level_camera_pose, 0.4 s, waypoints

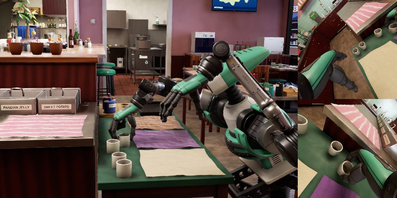R -94 398 1300, 2 100 -2, -98 1 -21, 41, tips 15 17 125, 24 73 125, 6 73 125, -10 40 60, -21 40 55. L 105 237 997, -1 100 0, 99 1 13, 96, tips 15 12 123, 21 -106 124, 4 -106 125, -13 -107 122, -28 -104 102. Base. Camera 432, 0 18 98, 100 -2 0
R477599575502600498402501479041t500500500i500500500m500500500r500500500l500500500 L526559499499600500599501513096t500500500i500500500m500500500r500500500l500500500 B500500500

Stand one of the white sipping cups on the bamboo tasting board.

R477595575502600498402501479026t501515497i499492498m500493498r500500497l500500498
